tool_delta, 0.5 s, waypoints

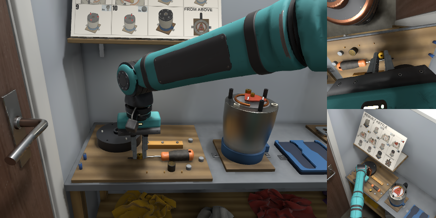R -57 388 558, 0 100 0, -99 0 -14, 16. Base. Camera 451, 1 41 91, 100 -3 0

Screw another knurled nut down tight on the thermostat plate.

R499365411500499428492
